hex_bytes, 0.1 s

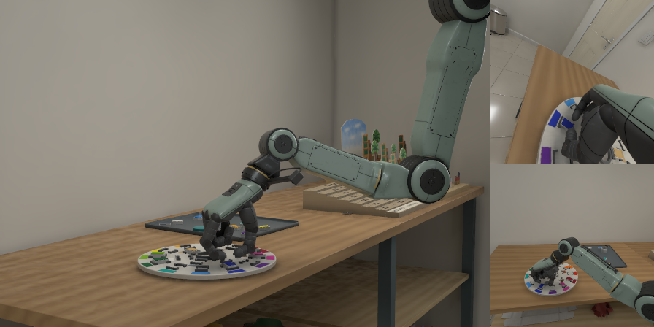R -34 334 1417, -1 100 0, -90 -1 -44, 8, tips 22 37 129, 24 76 131, 8 52 84, -13 51 73. Base. Camera 364, 0 10 100, 100 0 0

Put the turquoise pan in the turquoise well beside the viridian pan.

74678E7F17F181681DEE58008008008008008008007F6812800800800800800800
